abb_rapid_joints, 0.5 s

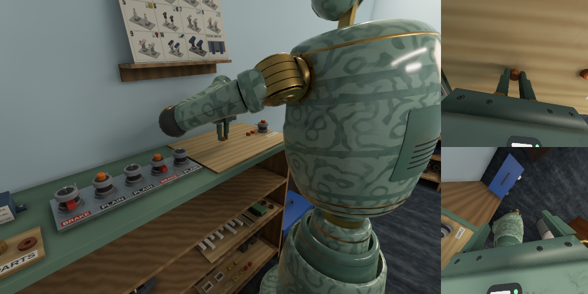R joints 137 79 -113 121 -119 119 -157, 410 -377 177, 0 0 -100, -38 -93 0, 110. L joints 69 45 -60 119 121 -133 119, 446 204 45, -1 1 -100, 8 -100 -1, 20. Torso joints 232. Base. Camera -303 610 371, 81 -43 -40, -47 -88 -2
T_ROB_R: MoveAbsJ [137.4,79.2,-113.0,120.8,-119.0,118.9,-157.2], vmax, fine, tool0;
T_ROB_R: g_MoveTo 110.0;
T_ROB_L: MoveAbsJ [69.0,45.4,-60.2,119.2,121.0,-133.4,119.0], vmax, fine, tool0;
T_ROB_L: g_MoveTo 19.7;
Set_torso [231.8];
Set_base [0.0,0.0,0.0];

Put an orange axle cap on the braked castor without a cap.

T_ROB_L: MoveAbsJ [62.2,65.4,-47.8,126.1,126.6,-130.0,104.9], vmax, fine, tool0;
T_ROB_L: g_MoveTo 0.0;
